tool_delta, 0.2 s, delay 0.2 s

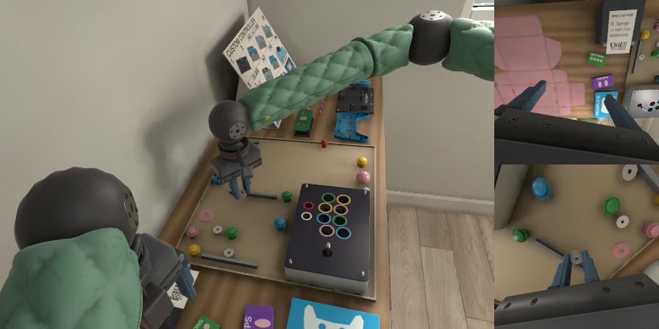R -82 593 593, -1 100 0, -84 0 -54, 21. L -158 404 177, 0 100 0, 53 0 85, 110. Base. Camera 1447, -7 65 76, 99 11 0

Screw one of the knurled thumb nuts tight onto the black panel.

R538444471500501439479 L500500500500500500500 B500500500
